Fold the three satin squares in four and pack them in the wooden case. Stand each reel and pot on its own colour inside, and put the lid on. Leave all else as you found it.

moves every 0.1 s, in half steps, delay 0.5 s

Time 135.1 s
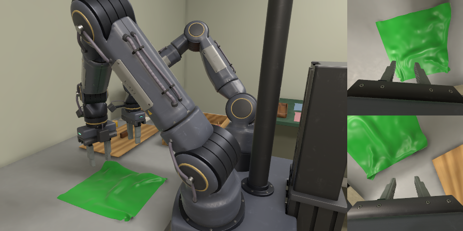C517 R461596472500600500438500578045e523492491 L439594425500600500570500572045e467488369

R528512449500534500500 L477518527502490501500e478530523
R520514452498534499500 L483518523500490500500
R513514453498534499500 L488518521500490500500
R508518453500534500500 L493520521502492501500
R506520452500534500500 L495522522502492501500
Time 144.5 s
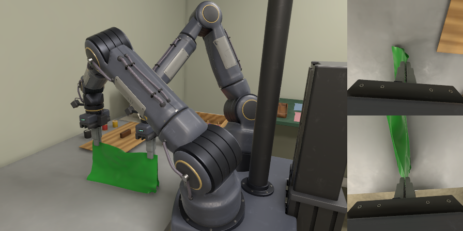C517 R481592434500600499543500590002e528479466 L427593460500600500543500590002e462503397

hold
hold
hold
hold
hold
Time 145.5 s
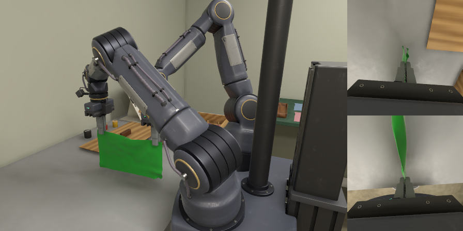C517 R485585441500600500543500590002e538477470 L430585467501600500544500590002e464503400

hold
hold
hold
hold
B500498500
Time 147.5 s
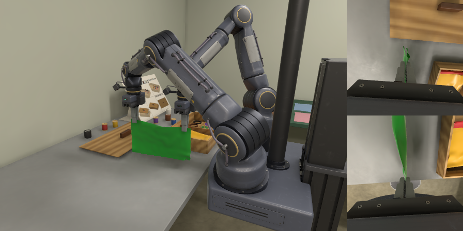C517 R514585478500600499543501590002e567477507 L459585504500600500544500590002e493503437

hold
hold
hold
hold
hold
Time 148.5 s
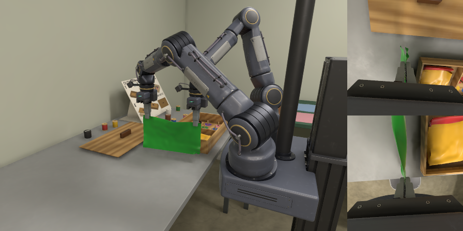C517 R524585491500600500543500590002e578477520 L470585517500600500544500590002e504503450

R495532482 L496530485
R491534476 L492534479
R487532470502502501500 L486532472
R483526464 L484526467
R481522459 L483520459
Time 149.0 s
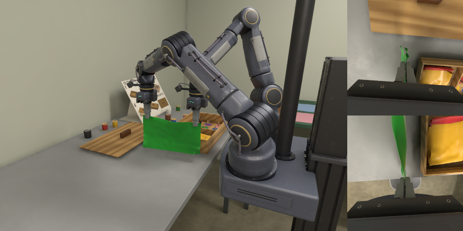C517 R524585491500600500543500590002e577477520 L469586517500600500544500590002e504503450

R479518455 L481518454
R479518455 L479516453
R480520456 L479518455
R483524459 L481524459
R484526462 L482526461
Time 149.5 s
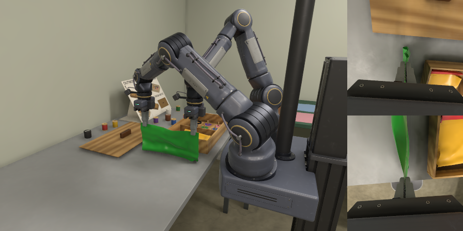C517 R521594484500600500544500590002e567479515 L467594511500600500544500590002e501504448

R483528464 L485528465
R485532465 L485532465
R484534467 L484534467
R486534467 L486534467
R487536470 L487536470
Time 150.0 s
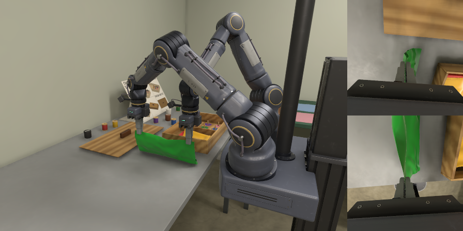C517 R516599473500600501544499590002e557483506 L461599500500600500544500590002e498504441

R487536470 L487536470
R487538470 L485536469
R487536470 L487536470
R487538470 L489540471
R490538474 L490538474
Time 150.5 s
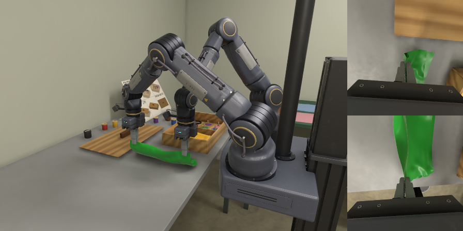C517 R511608464500600501544499590002e549489498 L457608491500600500544500590002e494506438

R491532481 L491530481
R493524486 L494522484
R497512492 L499512493
hold
hold
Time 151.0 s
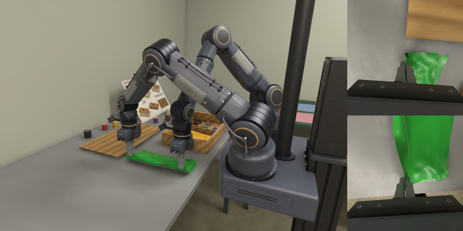C517 R507618457500600501544499590002e541497490 L453618483501600500544500590002e490510435

L502498501
hold
hold
R504498502 L502498501
L503498503
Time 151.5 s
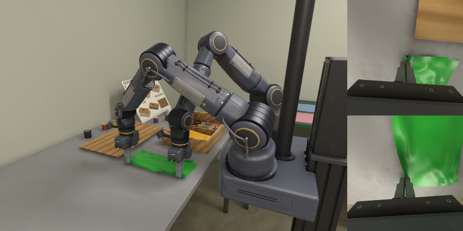C517 R506623453500600500544500590002e538501486 L452623480500600500544500590002e488512434

R501498503
L502498501
R502498501
hold
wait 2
R503500499498500499518 L503498499499500502518
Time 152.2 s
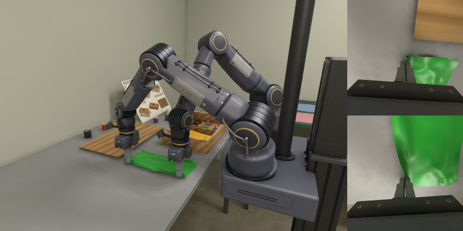C517 R506623454500600500544500590002e538501486 L452623480500600500544500590002e489512435

R502500496 L501498498
R499498493 L499498493
R497498488499498502500 L497498488
R493498481 L494498480
R491498476 L491498476
R491496476 L489496475
R492494479 L491494481
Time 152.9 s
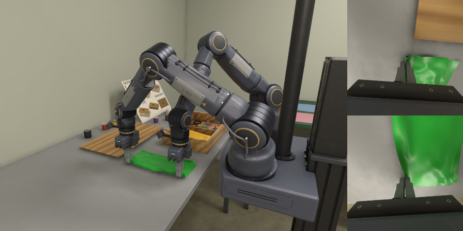C517 R506623453500600500544500590002e538501486 L451623480500600500544500590008e489512435

R497484488 L496482489
R500470496 L500468496
R502450501500500500500 L502448501
R503438503 L504438502
R503446503500492500500e516476527 L504446502502508501500
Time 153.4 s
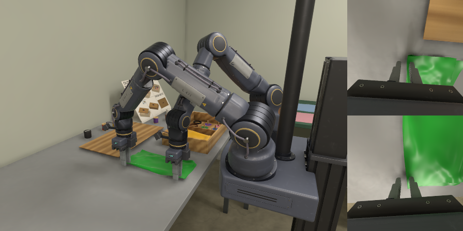C517 R503623448500600499543501590020e537502484 L449623475500600500544500590020e488512431

R504466506499482502500e508486526 L504466500502516501500
R505482518501474503500e505490527 L503482497501524503500
R509486528501470503500 L507486494501530503500
R512488541500468504500 L512488492503534503500
R515490549500466504500 L512488492504534502500
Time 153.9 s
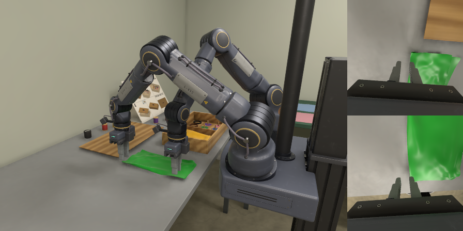C517 R503614447500600499544501590020e541498486 L448614473500600500544500590020e491506428

R518490557500466504500 L516490490504534502500e498494471
R518492563501466503500 L517490488501534503500e500494471
R517492565500468504500 L518492489501532503500
R515494564500468504500 L521494488503532503500
R513494563500466504500 L521492488504534502500
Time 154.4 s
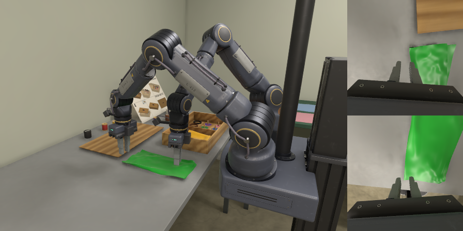C517 R504608452498600499522501597020e543494493 L449608472498600502563500578020e492503424

R513496559501466503500 L522494486504534502500
R508496554501468503500 L521496488502534501500
R503496546500468504500 L523498488501532503500
R500498535498468504500 L521498492503532503500
R495500531498466504500 L522498490504532502500
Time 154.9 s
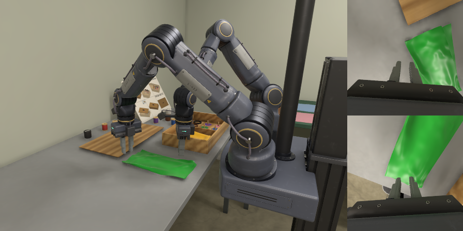C517 R508606468494600498493502600020e548490507 L453606470497600505583500556020e493500417

R490502526498466504500 L524500491503534499500
R487502525498468505500 L526502492504534500500
R485504524496468505500 L527504493504532500500
R482506525496468505500 L529506494504532500500
R478508525496468505500 L530508496503534499500
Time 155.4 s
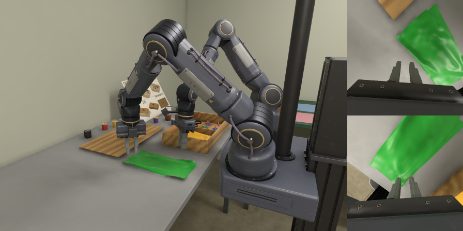C517 R509605480492600496463501593020e552489519 L458605467497600508596501529020e495498411

R476508524496468505500 L529508494503532499500
R475510526496466505500 L531510494504532500500
R473512525498466505500 L531510494504532500500
R470514522498468505500 L533512495504532500500
R469514519496468505500 L536514494503534499500
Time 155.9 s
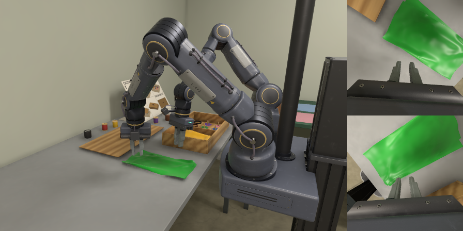C517 R505607487490599490437502578020e552493529 L465606465500599512600500499020e495498405

R473512516497474503500 L528512495503528499500
R480508511498482504500 L523508497503520499500
R491504505499490502500
R499500502 L507500499
L502500501500500500500
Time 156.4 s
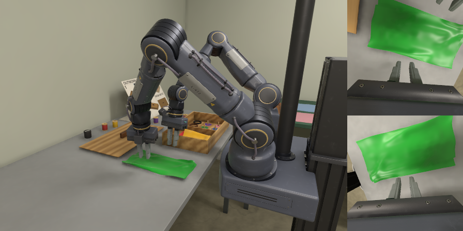C517 R498610493490598484417501556020e550501539 L472609463504599515595500470020e494499401

hold
hold
L503498499
R502502501500500500518 L503500499500500500518
R501506498 L504506502
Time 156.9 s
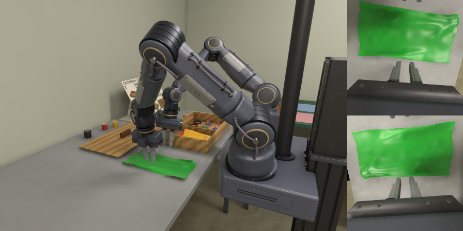C517 R493612496491598481410501544020e548506544 L477611463507598516590500456020e493500400

R502514496499500502500 L503514503
R501522494 L503522503
R502526495497500501500 L504526502
R500526496 L504526502
R502526496 L505526504
R501526494498500504500 L505526504
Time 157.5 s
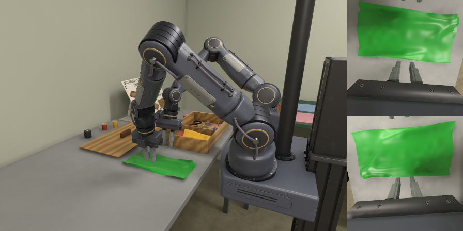C517 R493612496491598481410501544030e548507544 L477612463507598516590500456028e493501400

R500522496e489520506 L504524502
R502518496e492518507 L504516502
R501510498e493512501 L504510502
Re496504498 L502504501
hold
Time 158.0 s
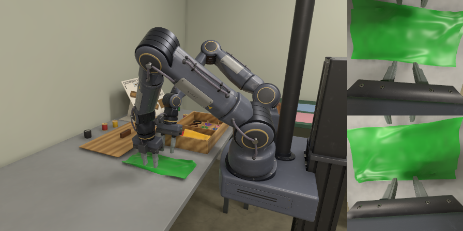C517 R493619495491597479410501544038e545510543 L477619464508598516590500456038e490504403

hold
hold
R503500499 L502500501
R503502499 L502502501
R501504498 L502504501
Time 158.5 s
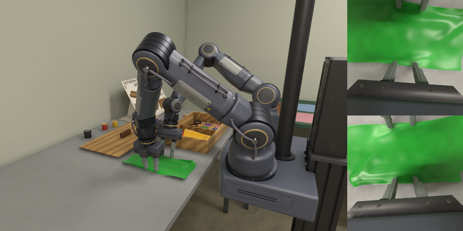C517 R492623494489597479410500544038e543513544 L478623464507598516590500456038e488506405

R501506498 L503504499
L504504502
R503504499 L504504502
R502504501 L502504501
R500504500 L503504499
R501506498 L502504501
L502504501
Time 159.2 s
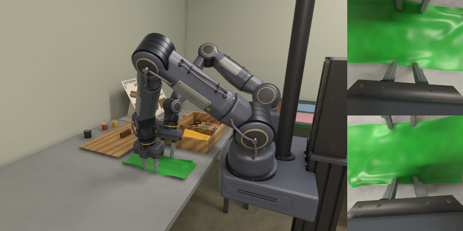C517 R492624493489597479410500544038e542513543 L477624464507598516590500456038e488507405

R502504501 L502506501
hold
hold
R502504501500502500493 L502504501500500500493
hold
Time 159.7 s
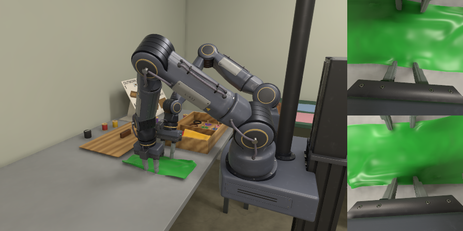C517 R492625493489597479410500544038e542514543 L478625464507598516590500456038e487508406

L503502499
R502504501500500500504 L503502499501500503504
L500502500501500503493
hold
L500504500500500500500
R504504500500500500493 L503504499500500500504
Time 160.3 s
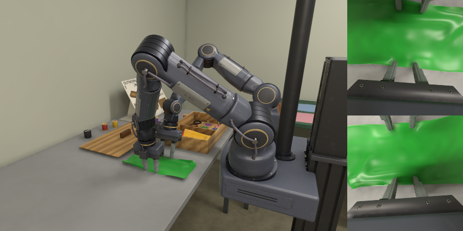C517 R492625493489597479410500544038e542514543 L478625465508599515590499456038e487508406

L501504498500500500493
hold
R504504500500500500504 L500502500
hold
R502504501500500500493 L500502500501500503493
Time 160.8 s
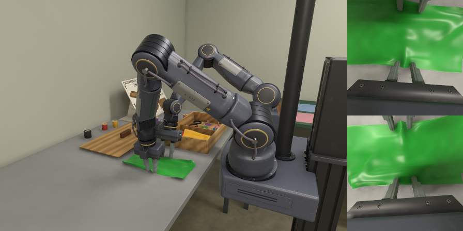C517 R492625493489597479410500544032e542514543 L478625465508599515590500456024e487508406

L501504498
L501504498500500500496
R502504501500500500504
R502504501500500500493 L500504500500500500497
hold
